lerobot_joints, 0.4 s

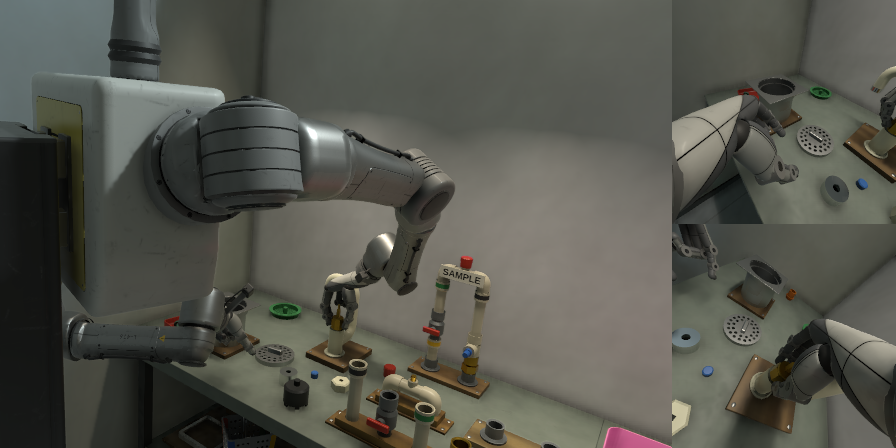R joints 88 7 -133 55 12 33 76, 611 155 104, -1 -1 -100, -18 98 -1, 26, tips 15 27 134, 26 69 135, 7 71 136, -11 43 71. L joints -18 16 -51 120 -55 -94 140, 371 196 91, 63 -8 -77, -12 -99 0, 33, tips 13 -17 134, 16 -85 136, 7 -47 80, -11 -44 71. Torso joints 859. Base. Camera -202 -706 633, 65 72 -23, 75 -65 9
{"right_j1.pos": 88.0, "right_j2.pos": 7.1, "right_j3.pos": -133.2, "right_j4.pos": 54.7, "right_j5.pos": 12.1, "right_j6.pos": 33.1, "right_j7.pos": 76.4, "right_grip.pos": 25, "right_thumb_x.pos": 14.8, "right_thumb_y.pos": 27.4, "right_thumb_z.pos": 134.1, "right_index_x.pos": 26.3, "right_index_y.pos": 69.2, "right_index_z.pos": 135.3, "right_middle_x.pos": 6.8, "right_middle_y.pos": 70.6, "right_middle_z.pos": 136.4, "right_ring_x.pos": -10.7, "right_ring_y.pos": 43.3, "right_ring_z.pos": 71.1, "left_j1.pos": -17.6, "left_j2.pos": 16.4, "left_j3.pos": -51.4, "left_j4.pos": 119.7, "left_j5.pos": -55.0, "left_j6.pos": -94.2, "left_j7.pos": 139.6, "left_grip.pos": 32, "left_thumb_x.pos": 13.0, "left_thumb_y.pos": -16.7, "left_thumb_z.pos": 134.1, "left_index_x.pos": 16.0, "left_index_y.pos": -84.9, "left_index_z.pos": 135.7, "left_middle_x.pos": 6.9, "left_middle_y.pos": -47.0, "left_middle_z.pos": 80.2, "left_ring_x.pos": -10.6, "left_ring_y.pos": -43.6, "left_ring_z.pos": 70.8, "t1.pos": 858.8, "forward.pos": 0.0, "left.pos": 0.0, "turn_left.pos": 0.0}

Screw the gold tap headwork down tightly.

{"right_j1.pos": 89.9, "right_j2.pos": 12.7, "right_j3.pos": -125.8, "right_j4.pos": 81.7, "right_j5.pos": 22.7, "right_j6.pos": -19.7, "right_j7.pos": 102.1, "right_grip.pos": 7, "right_thumb_x.pos": 17.0, "right_thumb_y.pos": 50.3, "right_thumb_z.pos": 127.9, "right_index_x.pos": 24.3, "right_index_y.pos": 56.0, "right_index_z.pos": 132.2, "right_middle_x.pos": 5.9, "right_middle_y.pos": 59.6, "right_middle_z.pos": 131.1, "right_ring_x.pos": -10.6, "right_ring_y.pos": 43.3, "right_ring_z.pos": 66.5, "left_j1.pos": -17.6, "left_j2.pos": 16.4, "left_j3.pos": -51.4, "left_j4.pos": 119.8, "left_j5.pos": -55.0, "left_j6.pos": -94.2, "left_j7.pos": 139.6, "left_grip.pos": 32, "left_thumb_x.pos": 12.9, "left_thumb_y.pos": -17.6, "left_thumb_z.pos": 134.1, "left_index_x.pos": 16.0, "left_index_y.pos": -85.0, "left_index_z.pos": 135.7, "left_middle_x.pos": 6.2, "left_middle_y.pos": -46.5, "left_middle_z.pos": 80.0, "left_ring_x.pos": -10.6, "left_ring_y.pos": -44.1, "left_ring_z.pos": 70.2, "t1.pos": 858.8, "forward.pos": 0.1, "left.pos": -0.1, "turn_left.pos": 0.0}
